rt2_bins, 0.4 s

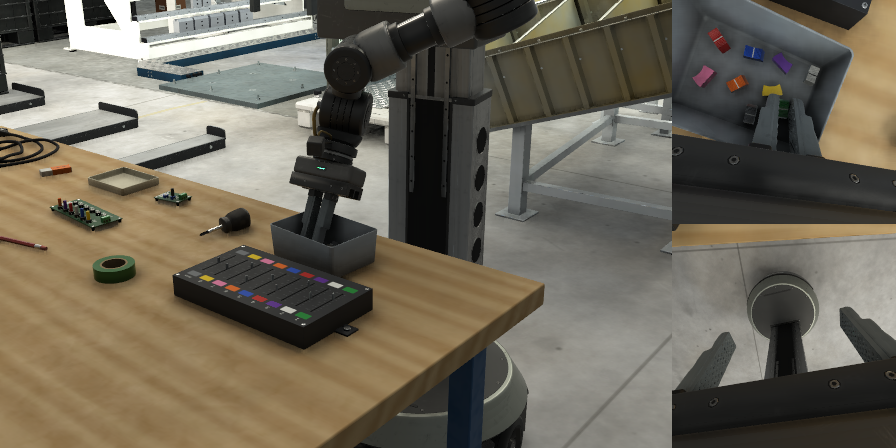R 375 -96 343, 0 0 -100, 0 -100 0, 110. L 609 98 23, 46 -5 -88, -10 -100 0, 12. Camera 1668 761 533, -80 -47 -36, -50 87 -2

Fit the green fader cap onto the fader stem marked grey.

0 128 128 128 128 128 128 0 128 128 126 128 128 126 254
